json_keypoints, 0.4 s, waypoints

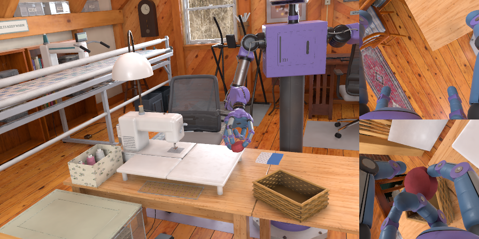R 712 -375 243, 74 -9 -66, -54 50 -68, 0, tips 0 -45 179, 34 0 181, 0 -26 114, -34 0 181. L 466 404 557, 40 -3 -91, -10 -100 -1, 195, tips 0 110 179, 110 0 179, 0 -110 179, -110 0 179. Camera 2128 -416 856, -94 -14 -32, -12 99 -9
{"right": {"points": [622.7, -364.3, 323.1, 717.2, -380.2, 250.2, 706.3, -370.3, 236.7], "thumb": [0.0, -44.7, 179.0], "index": [34.3, 0.0, 180.6], "middle": [0.0, -26.0, 113.7], "ring": [-34.4, 0.0, 180.6]}, "left": {"points": [417.1, 407.7, 667.0, 455.0, 296.8, 556.3, 476.1, 511.2, 558.3], "thumb": [0.0, 109.8, 178.8], "index": [109.9, 0.0, 178.8], "middle": [0.0, -109.9, 178.8], "ring": [-109.9, 0.0, 178.8]}}

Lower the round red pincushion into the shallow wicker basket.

{"right": {"points": [676.4, -289.3, 290.1, 771.8, -291.8, 216.6, 759.5, -283.7, 203.1], "index": [30.0, 0.0, 179.2], "middle": [0.0, -25.9, 114.0], "ring": [-29.6, 0.0, 179.2]}, "left": {"points": [417.7, 407.9, 667.2, 455.6, 296.6, 556.8, 477.0, 510.9, 558.2]}}
